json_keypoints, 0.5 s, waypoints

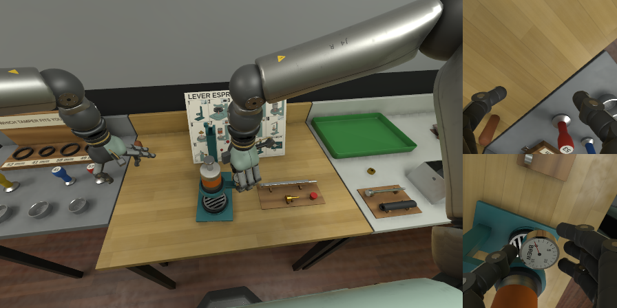R 455 -78 174, -1 0 -100, -94 -35 0, 52, tips 0 -35 145, 23 27 146, 0 35 147, -23 28 146. L 547 304 147, 3 1 -100, -64 77 -1, 74, tips 0 47 145, 23 -102 129, 0 -45 146, -23 -101 131. Base. Camera 134 -9 642, 66 -9 -74, -13 -99 0
{"right": {"points": [455.4, -78.5, 293.8, 488.2, -65.6, 173.6, 421.2, -90.8, 173.9], "thumb": [0.0, -34.6, 144.8], "index": [23.0, 26.6, 145.8], "middle": [0.0, 34.7, 146.9], "ring": [-23.0, 27.7, 145.7]}, "left": {"points": [543.5, 302.9, 267.0, 517.1, 340.3, 146.4, 577.2, 267.4, 147.7], "thumb": [0.0, 47.0, 145.1], "index": [23.0, -102.4, 129.3], "middle": [0.0, -45.2, 146.4], "ring": [-23.0, -100.9, 130.7]}, "base": [0.0, 0.0, 0.000]}

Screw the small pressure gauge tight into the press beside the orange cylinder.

{"right": {"points": [455.5, -77.8, 293.9, 474.8, -55.3, 173.8, 434.6, -100.7, 174.1], "thumb": [0.0, -29.2, 144.8], "index": [23.0, 25.6, 146.8], "middle": [0.0, 27.8, 146.7], "ring": [-23.0, 26.7, 146.7]}, "left": {"points": [543.4, 303.0, 267.0, 516.9, 340.5, 146.4, 577.3, 267.3, 147.7], "thumb": [0.0, 46.8, 144.8], "index": [23.0, -102.8, 128.8], "middle": [0.0, -46.1, 146.3], "ring": [-23.0, -103.2, 128.5]}, "base": [0.1, 0.2, 0.000]}
